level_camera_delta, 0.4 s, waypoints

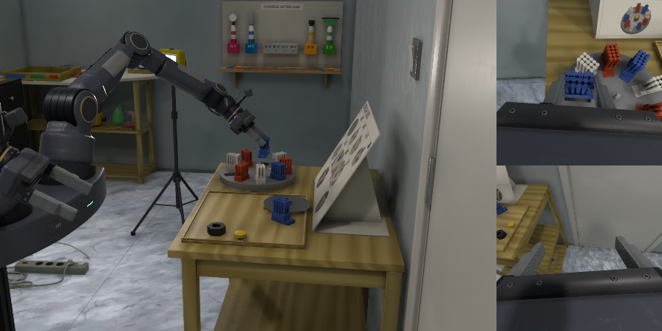R -293 343 893, 86 50 6, 7 0 -100, 110. L 53 484 1812, 74 64 -20, -26 0 -97, 40. Base. Camera 591, 0 30 95, 100 0 0

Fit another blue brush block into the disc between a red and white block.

R500500500500500500500 L501527506500501500490 B500500500
